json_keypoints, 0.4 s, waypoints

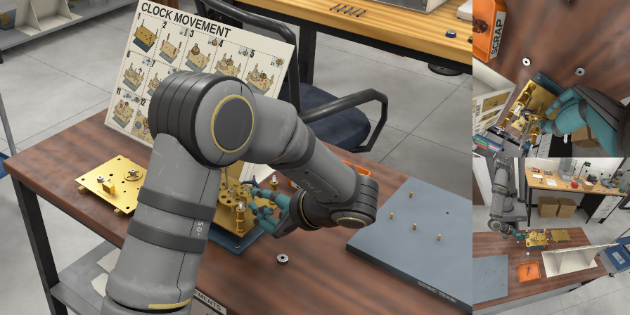R 454 155 92, 13 99 0, -17 2 -99, 7, tips 13 25 105, 13 52 106, 5 36 58. Base. Camera -143 -296 702, 63 52 -57, 63 -78 -1
{"arm": {"points": [438.2, 35.5, 92.4, 455.9, 154.3, 105.1, 451.5, 154.8, 78.9], "thumb": [13.0, 24.8, 104.8], "index": [13.3, 51.6, 105.6], "middle": [5.5, 36.3, 58.1]}, "base": [0.0, 0.0, 0.000]}

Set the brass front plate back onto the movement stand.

{"arm": {"points": [432.1, -7.9, 109.9, 449.6, 110.8, 121.6, 445.5, 111.3, 97.7], "thumb": [12.7, 26.7, 104.6], "index": [12.9, 50.7, 105.3], "middle": [5.5, 36.4, 61.6]}, "base": [-0.1, -0.1, 0.000]}
